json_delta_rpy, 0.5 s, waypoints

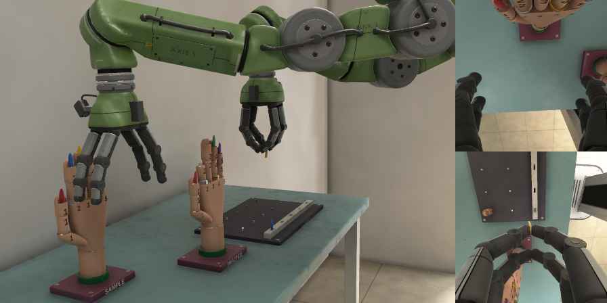R 375 63 1017, 0 -1 -100, -100 -8 0, 0, tips 19 -6 146, 18 7 147, -18 6 146, -18 -5 146. L 423 449 1007, 0 0 -100, 0 -100 0, 126, tips 18 74 147, 18 -74 147, -18 -74 147, -18 74 147. Base. Camera -144 1014 1185, 53 -83 -16, -84 -54 -3

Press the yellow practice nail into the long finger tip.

{"right": {"position": {"x": 10.4, "y": 137.2, "z": 60.8}, "rotation": {"roll": 0.4, "pitch": 0.1, "yaw": 0.1}, "thumb": {"thumb_x": 0.0, "thumb_y": 9.2, "thumb_z": -4.6}, "index": {"index_x": 0.0, "index_y": -14.1, "index_z": -6.8}, "middle": {"middle_x": 0.0, "middle_y": -10.7, "middle_z": -5.7}, "ring": {"ring_x": 0.0, "ring_y": 11.7, "ring_z": -5.7}}, "left": {"position": {"x": 0.0, "y": -0.1, "z": 0.0}, "rotation": {"roll": -0.1, "pitch": 0.0, "yaw": 0.0}}, "base": {"forward": -0.1, "left": 0.1, "turn_left": 0.0}}
